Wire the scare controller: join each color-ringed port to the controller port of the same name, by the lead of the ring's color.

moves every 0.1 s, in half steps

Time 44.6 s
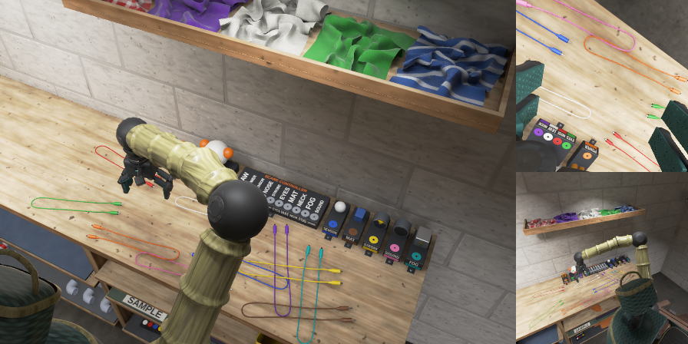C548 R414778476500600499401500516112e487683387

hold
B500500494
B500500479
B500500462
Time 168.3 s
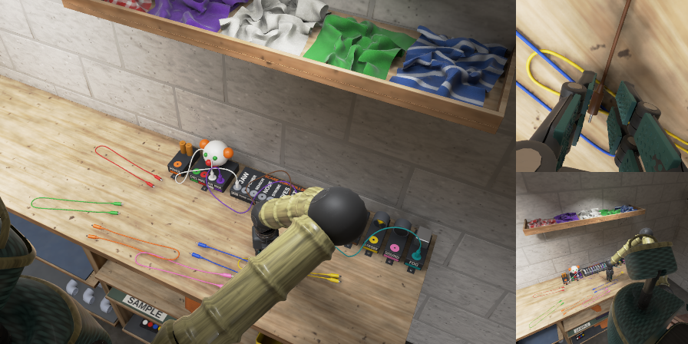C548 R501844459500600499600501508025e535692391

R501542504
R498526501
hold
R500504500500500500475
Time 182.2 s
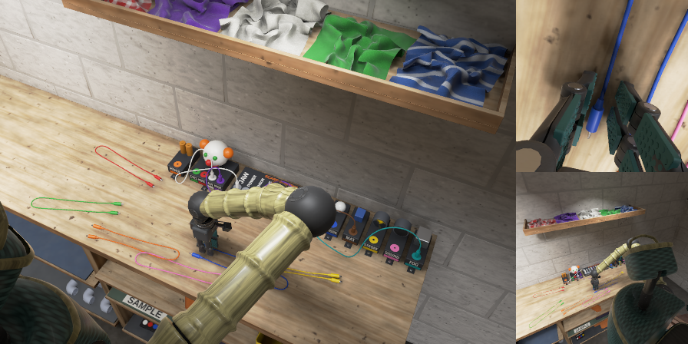C548 R453850474500600500463500407024e525718413

hold
hold
hold
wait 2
R500492500
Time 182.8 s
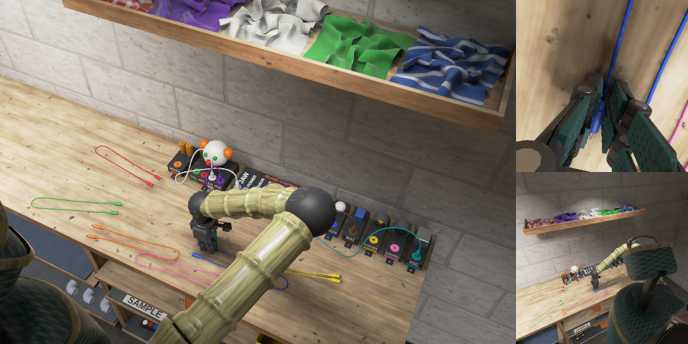C548 R453850473500600500463500407012e525718413

R500478500
R502450499502498499500
R505428496503494497500
R508408494505488496500e521448462
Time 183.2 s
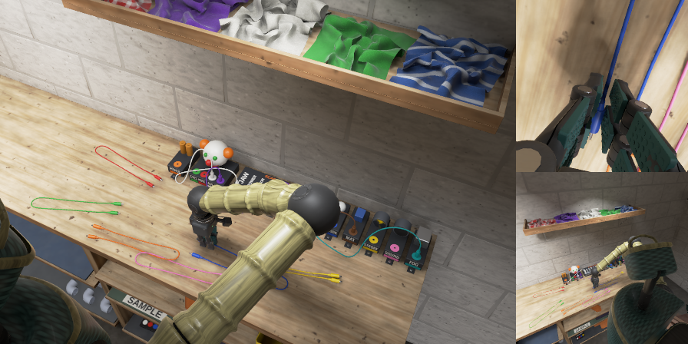C548 R453840473501600501465502407012e527711409

R512400490506484498500e523442452
R517396489507484496500e524438447
R515396487507482496500
R515396487507482496500
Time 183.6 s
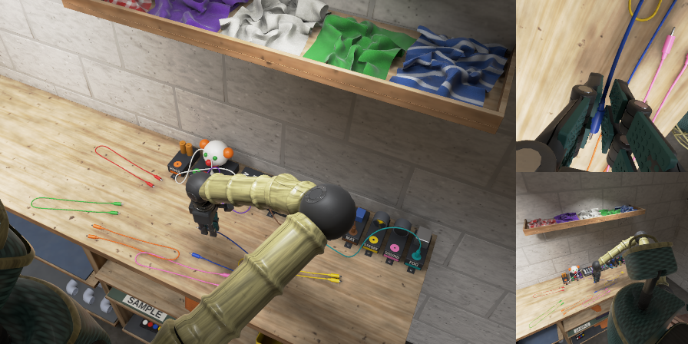C548 R457818471503600508477508403012e532699398

R515396487507482496500
R517396486508482494500
R519396485509484495500e521456434
R520396483509484495500e525466430
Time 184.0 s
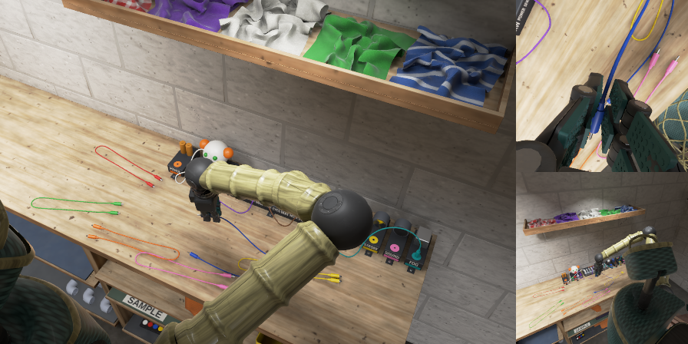C548 R461795468504599515490515402012e537687383

R521398485509482495500
R521400485509482495500
R521398485510484497500
R522398482512486495500
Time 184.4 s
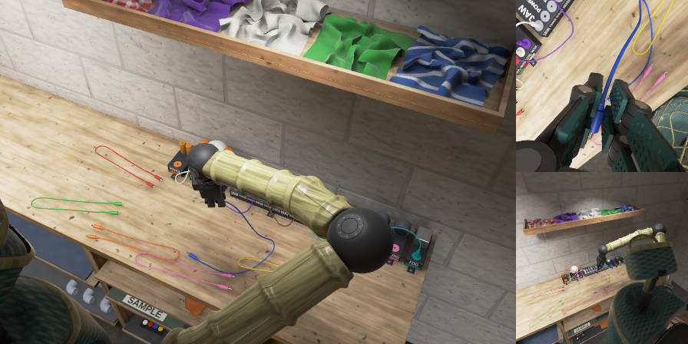C548 R466772464504597524504523403012e542681367

R525398480512486495500
R526398481512486495500e520490427
R526400481512486495500e518496431
R527402480512488493500e515496433
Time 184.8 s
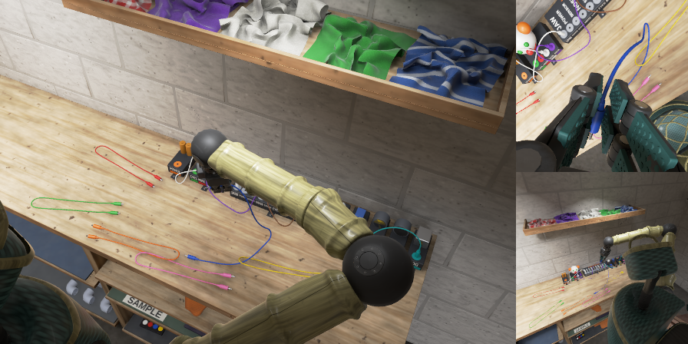C548 R471750460504594533515532407012e546678350

R528402477512488493500
R529402476513490494500
R531400475513492494500
R534402475515492493500
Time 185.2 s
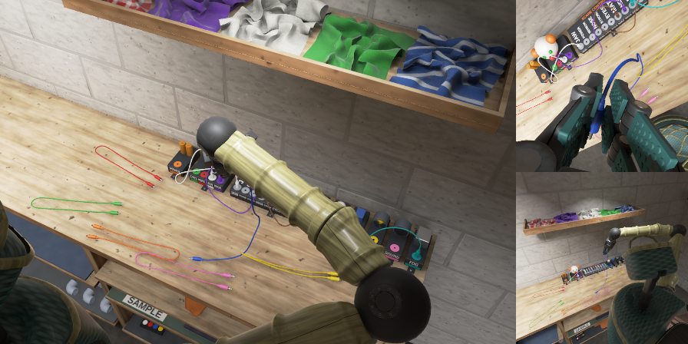C548 R478728455505590543524541412012e549678335

R534404475515494493500
R535404474514496491500
R538404471514498491500e507512452
R540406470515502490500
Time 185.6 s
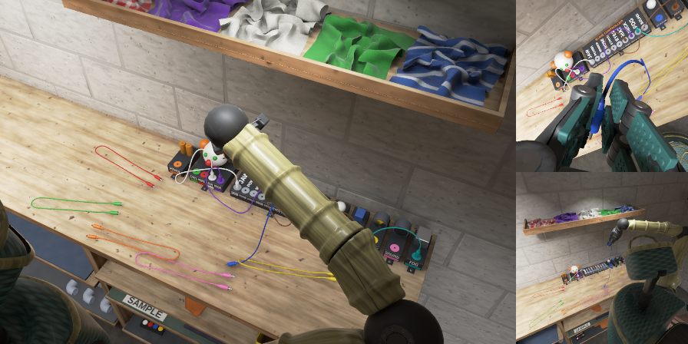C548 R486707449508584553530549418012e552680323

R543410467514504489500
R544412466514506486500e510520471
R546414465514508483500e510524481
R546428467512512483500e510522487
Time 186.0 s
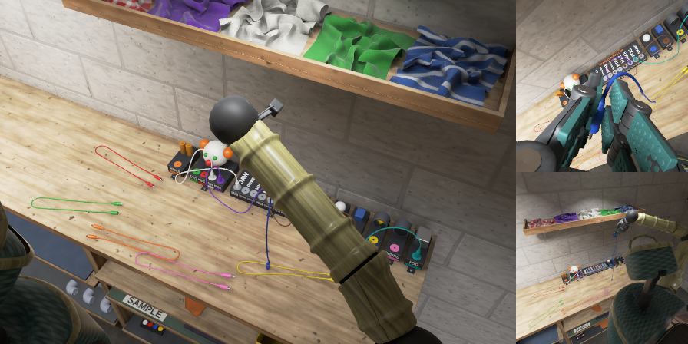C548 R497687441519576562532555423012e554684315

R541440468510512484500e507516489
R529458479507510486500e504508492
R515474487505506491500e499500493
R505490496
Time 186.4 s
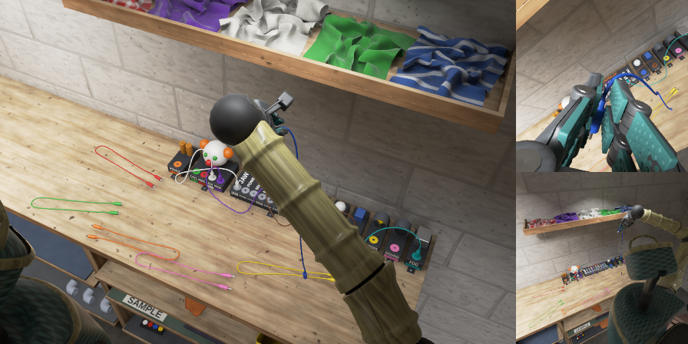C548 R504677436530570565532556424012e554686313

R500498500
hold
hold
hold
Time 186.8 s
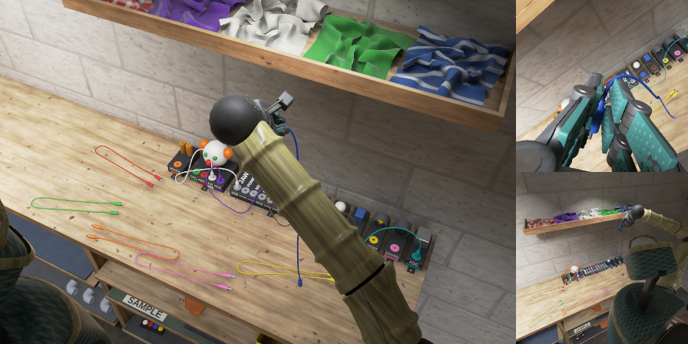C548 R504677436530570565532556424012e554686312

hold
R496500501
hold
R497498503
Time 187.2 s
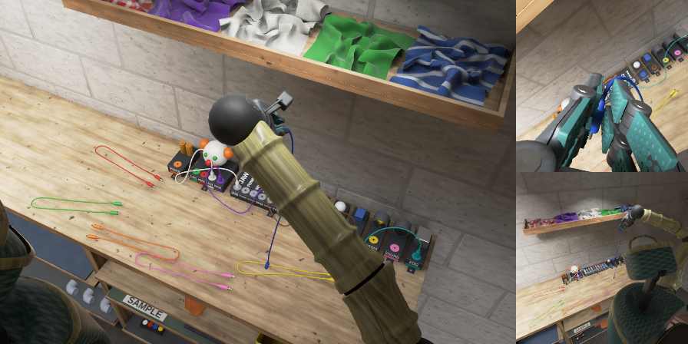C548 R504677436530570565532556424012e554686312

hold
hold
hold
hold
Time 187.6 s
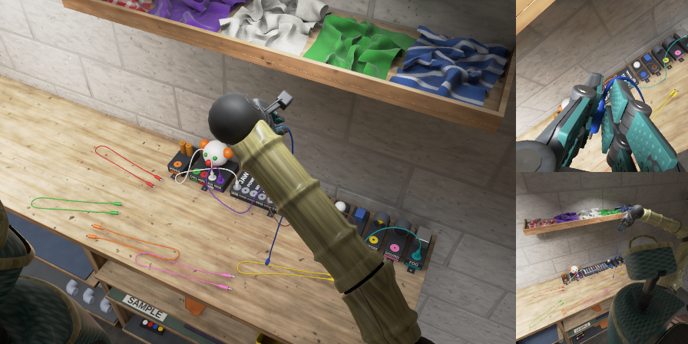C548 R504677436530570565532556424012e554686313

hold
hold
R502510499500502497500
R506526498502504496500
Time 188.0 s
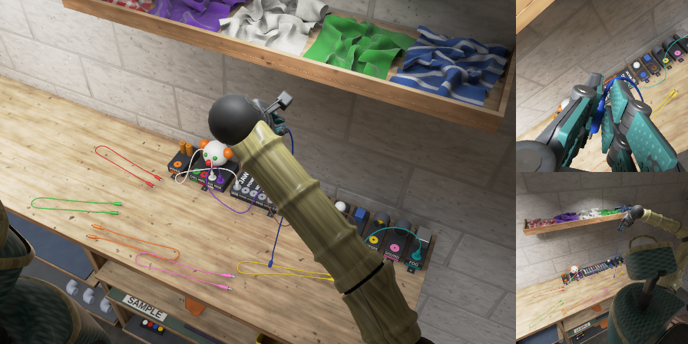C548 R504678436531570565532556424012e554686313

R513548500504506492500
R523568502503508487500
R529586504503508485500
R532594510504508483500
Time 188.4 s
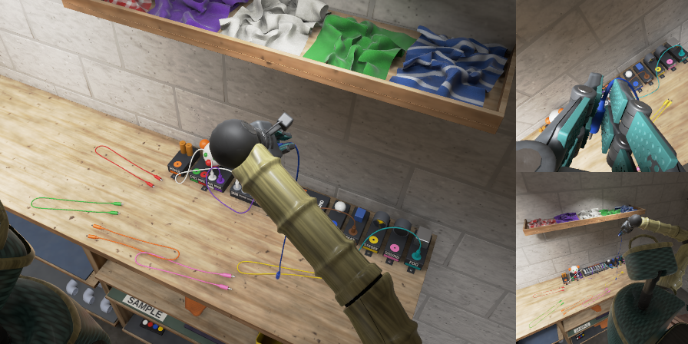C548 R509692436540565564533555423012e557693310

R534598516503508482500
R535598520503508482500
R537596526502506483500
R537594529502506483500
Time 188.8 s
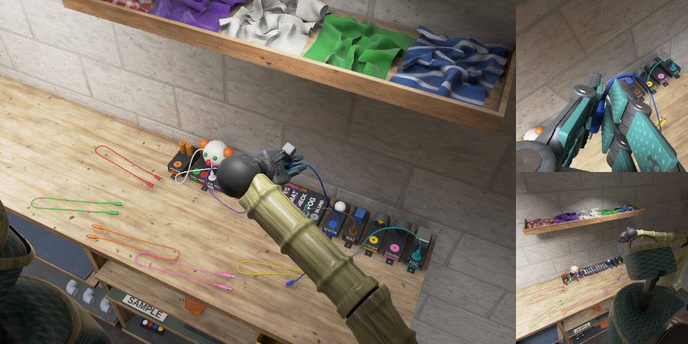C548 R517714441552557563536553423012e560701311

R537594532500504482500
R538592533500502482500
R539592538500500482500
R537592539502500483500e510530525
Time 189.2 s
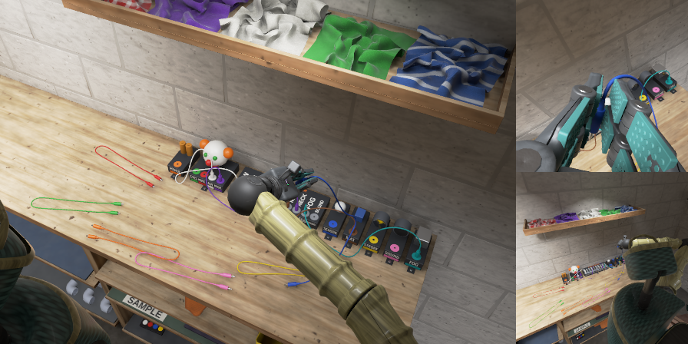C548 R526734448560549563541548423012e562706315

R539590541502500483500
R540590542500498482500
R538588543499496480500
R537588545499494480500
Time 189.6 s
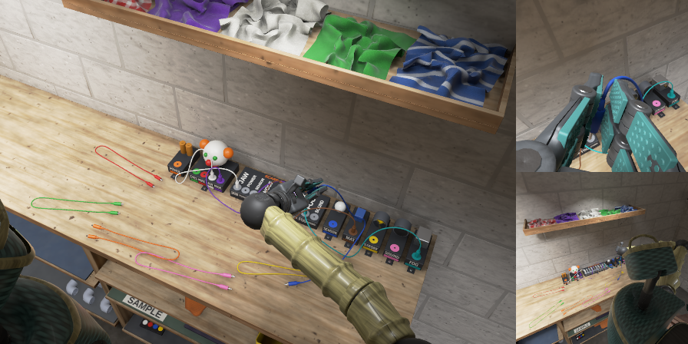C548 R534754458566540564548542423012e563711323

R538586546502492480500
R538586546502490480500
R538586549501490479500
R538586549501488479500
